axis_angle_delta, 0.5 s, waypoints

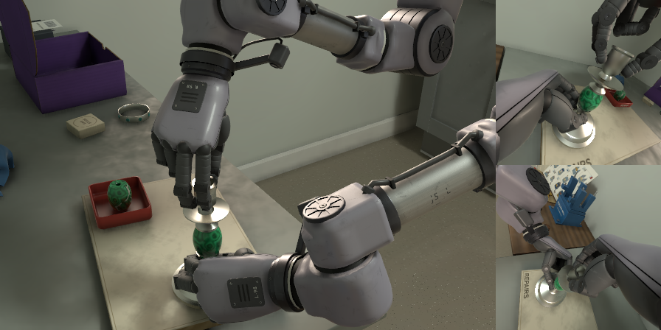R 585 -121 167, 0 1 -100, 77 64 1, 23, tips 14 28 124, 22 66 125, 5 65 124, -12 41 57, -27 39 53. L 590 -117 58, -18 -85 -50, -97 22 -3, 16, tips 15 -30 123, 21 -58 125, 5 -64 126, -12 -43 56, -28 -40 51. Base. Camera 870 392 562, -48 -71 -52, -83 56 0

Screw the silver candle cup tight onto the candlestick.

right position: 0.0 -0.1 0.0; rotation: -0.01 0.00 1.00 50.4; gripper: 3.4; thumb: 0.0 -0.4 0.0; index: 0.1 0.4 0.0; middle: 0.0 0.4 0.1; ring: 0.0 -0.1 0.6; little: 0.0 -0.1 0.4
left position: -0.3 0.1 -0.4; rotation: 0.34 0.94 -0.06 0.6; gripper: 0.1; thumb: 0.3 -2.7 -1.1; index: -0.1 1.8 -0.8; middle: 0.0 1.0 -0.3; ring: 0.0 0.0 0.0; little: 0.0 0.1 0.1
base: 0.0 0.0 0.0
